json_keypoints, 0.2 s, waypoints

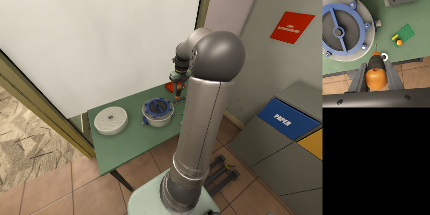R 444 -269 274, 1 0 -100, -11 -99 0, 31. Base. Camera 2 110 723, 59 -34 -73, -50 -86 0
{"arm": {"points": [443.6, -269.4, 393.9, 447.3, -243.9, 274.0, 441.4, -294.5, 273.8]}, "base": [0.0, 0.0, 0.000]}

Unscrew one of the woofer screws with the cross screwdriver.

{"arm": {"points": [446.7, -264.3, 424.0, 458.7, -247.0, 304.0, 435.4, -281.0, 303.9]}}
